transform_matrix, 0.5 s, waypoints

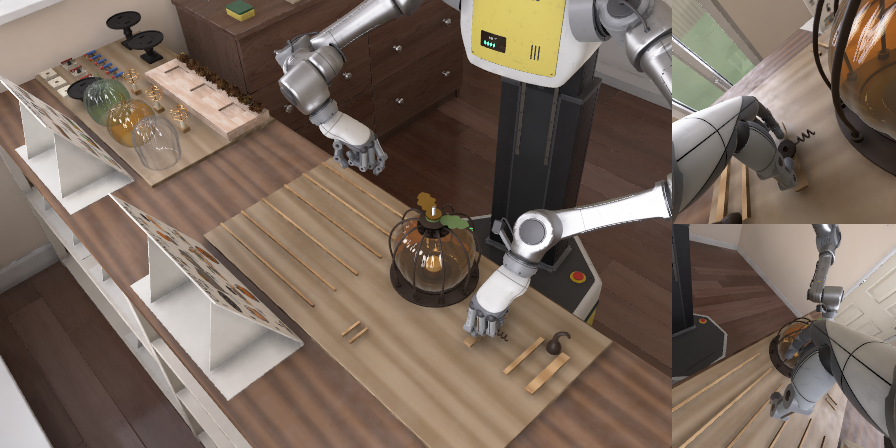R 523 -141 977, -3 -1 -100, -21 98 0, 39, tips 13 13 129, 16 89 130, 7 47 80, -11 44 71. L 627 245 804, 0 0 -100, -98 18 0, 20, tips 15 -25 123, 17 -75 123, 7 -47 80, -11 -43 71. Base. Camera 1386 620 1903, -51 -51 -69, -63 77 -10
right matrix: -0.977 -0.211 -0.034 0.523 -0.210 0.978 -0.011 -0.141 0.035 -0.004 -0.999 0.977; gripper: 0.039; thumb: 0.013 0.013 0.129; index: 0.016 0.089 0.130; middle: 0.007 0.047 0.080; ring: -0.011 0.044 0.071
left matrix: -0.177 -0.984 -0.002 0.627 -0.984 0.177 0.003 0.245 -0.003 0.002 -1.000 0.804; gripper: 0.020; thumb: 0.015 -0.025 0.123; index: 0.017 -0.075 0.123; middle: 0.007 -0.047 0.080; ring: -0.011 -0.043 0.071
base: 0.000 0.000 0.000

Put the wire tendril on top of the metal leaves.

right matrix: -0.977 -0.211 -0.034 0.523 -0.210 0.978 -0.010 -0.141 0.036 -0.003 -0.999 0.977; thumb: 0.012 0.013 0.129
left matrix: -0.177 -0.984 -0.002 0.626 -0.984 0.177 0.003 0.244 -0.003 0.003 -1.000 0.804; gripper: 0.011; thumb: 0.017 -0.032 0.122; index: 0.018 -0.070 0.124; ring: -0.011 -0.044 0.071
